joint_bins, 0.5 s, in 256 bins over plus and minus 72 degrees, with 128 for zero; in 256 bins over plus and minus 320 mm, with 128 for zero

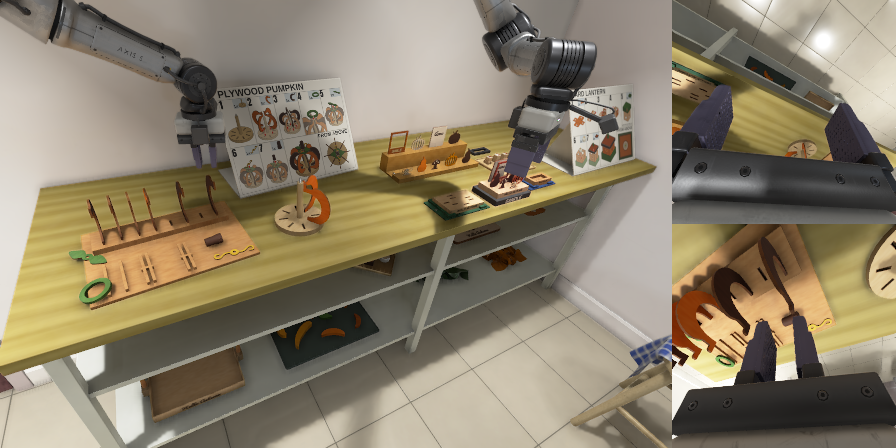R joints -47 52 -60 122 -24 -61 111, -111 -243 181, 0 0 -100, 48 88 0, 21. L joints 26 34 -53 109 40 -93 -119, 413 164 280, 5 -4 -100, 12 -99 4, 94. Torso joints 663. Base. Camera 612 -541 555, -57 58 -59, 67 74 7

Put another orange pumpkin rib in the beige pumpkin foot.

121 149 125 110 107 156 134 56 128 128 128 128 128 128 128 255 128 128 128 128
